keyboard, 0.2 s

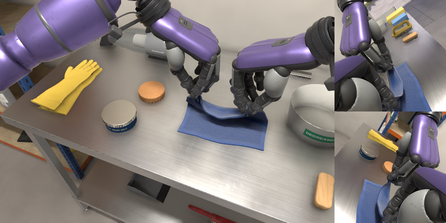R 205 506 484, -1 100 1, -75 -2 66, 0, tips 24 74 216, 31 98 221, 6 93 219, -22 88 213, -48 91 191. L 52 507 560, 1 100 0, -98 1 20, 0, tips 15 -82 214, 31 -90 219, 6 -97 224, -22 -88 213, -48 -92 191. Camera 620, -3 73 69, 100 4 0

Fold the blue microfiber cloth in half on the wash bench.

R> d7 f16 s7 q2 L> f16 s12 q2
